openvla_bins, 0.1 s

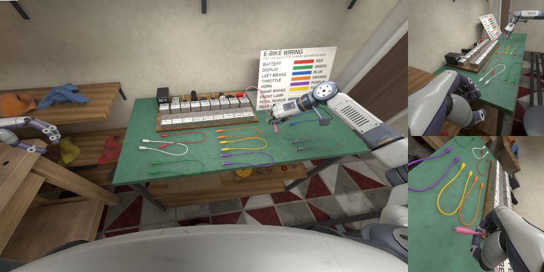R 333 -59 658, 0 42 91, -100 -4 2, 0, tips 18 41 105, 20 50 107, 6 45 63, -10 44 56, -22 42 51. L -495 29 430, 50 69 52, -61 71 -36, 24, tips 15 -28 124, 21 -66 125, 4 -66 125, -12 -67 122, -27 -69 109. Base. Camera 540, 0 -61 -79

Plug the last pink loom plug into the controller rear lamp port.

131 135 133 119 129 130 0 128 128 128 128 128 128 128 128 128 128 128 128 128 128 128 128 128 128 128 128 128 62 128 128 128 128 128 128 128 128 128 128 128 128 128 128 128 128 128 128
